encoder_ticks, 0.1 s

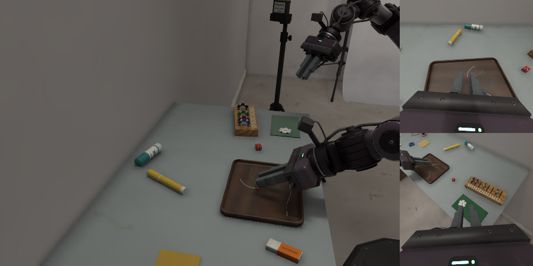R joints 139 55 -103 116 -60 21 -59, 499 -100 170, 48 47 -74, 70 -71 0, 14. L joints 131 83 -123 119 -42 -14 -70, 587 310 40, 81 -17 -56, -20 -98 0, 16. Torso joints 454. Camera 591 946 462, 19 -87 -44, -98 -22 0
3634,2669,875,3368,1362,2289,1382,14,3535,2988,646,3402,1570,1887,1247,16,454

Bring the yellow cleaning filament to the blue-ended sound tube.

3634,2669,874,3368,1362,2289,1381,14,3534,2985,646,3399,1572,1888,1249,16,454
